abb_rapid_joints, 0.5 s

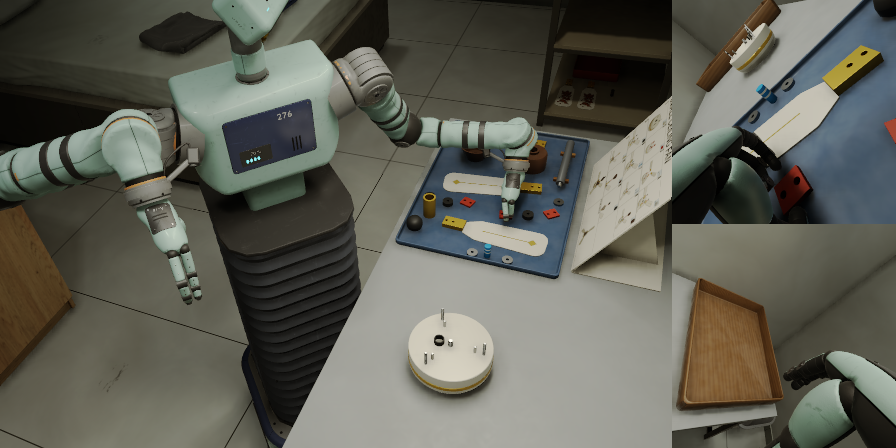R joints 98 80 -59 110 119 -105 87, 470 -239 1282, 0 0 -100, 100 0 0, 81, tips 13 -10 103, 18 89 104, 3 90 105. L joints -21 24 52 90 108 -111 -48, 153 551 810, 0 -1 -100, -83 56 0, 26, tips 13 -12 91, 13 -66 91, 5 -37 63. Torso joints 317. Base. Camera 1167 -215 1938, -71 21 -67, 37 92 -10
T_ROB_R: MoveAbsJ [98.0,79.9,-58.6,110.3,119.1,-105.1,87.5], vmax, fine, tool0;
T_ROB_R: g_MoveTo 80.6;
T_ROB_R: Set_thumb [12.6,-10.3,103.3];
T_ROB_R: Set_index [17.8,89.0,104.3];
T_ROB_R: Set_middle [3.4,89.6,105.3];
T_ROB_L: MoveAbsJ [-21.4,24.5,51.8,90.1,107.5,-111.0,-48.3], vmax, fine, tool0;
T_ROB_L: g_MoveTo 26.5;
T_ROB_L: Set_thumb [13.5,-12.1,90.7];
T_ROB_L: Set_index [13.4,-65.7,91.2];
T_ROB_L: Set_middle [5.3,-36.7,62.7];
Set_torso [316.6];
Set_base [0.0,0.0,0.0];

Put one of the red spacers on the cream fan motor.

T_ROB_L: MoveAbsJ [-20.9,23.9,51.8,89.1,106.3,-110.4,-49.7], vmax, fine, tool0;
T_ROB_L: g_MoveTo 17.8;
T_ROB_L: Set_thumb [13.4,-15.2,90.7];
T_ROB_L: Set_index [14.3,-55.8,91.3];
T_ROB_L: Set_middle [5.2,-36.9,62.0];
